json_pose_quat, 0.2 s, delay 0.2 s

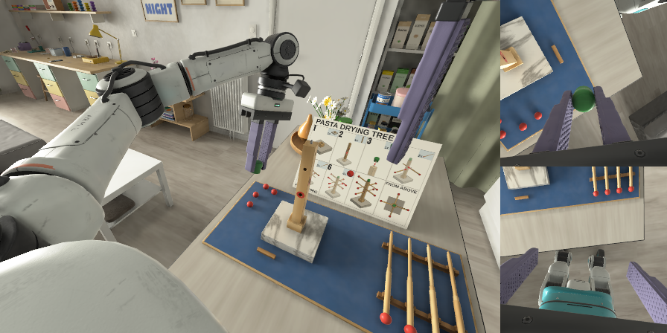R 371 22 509, 0 0 -100, 0 -100 0, 128. L 460 370 303, -30 -5 -95, -95 5 30, 30. Base. Head 45 36. Camera 132 62 625, 57 57 -59, 71 -71 0
{"right": {"position": [0.371, 0.022, 0.509], "rotation": [0.000, 1.000, 0.000, 0.000], "gripper": 0.128}, "left": {"position": [0.460, 0.370, 0.303], "rotation": [0.126, 0.684, -0.713, -0.088], "gripper": 0.030}, "base": [0.000, 0.000, 0.000], "head": [0.787, 0.627]}

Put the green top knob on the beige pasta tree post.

{"right": {"position": [0.372, 0.021, 0.510]}, "left": {"position": [0.515, 0.333, 0.386], "rotation": [0.095, 0.830, -0.540, -0.099], "gripper": 0.000}, "head": [0.788, 0.629]}
